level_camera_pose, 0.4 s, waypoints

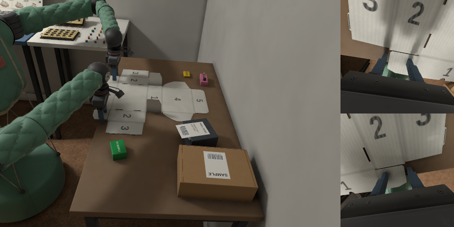R -233 690 867, 0 100 7, 2 7 -100, 51. L -239 690 1213, 0 100 -7, 2 -7 -100, 51. Base. Camera 704, 5 60 80, 100 -9 0
R442672467500600507502507400051 L440672553500600493502493400051 B500500500

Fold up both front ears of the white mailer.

R442671469499600507502507400050 L440671551500600493502493400050
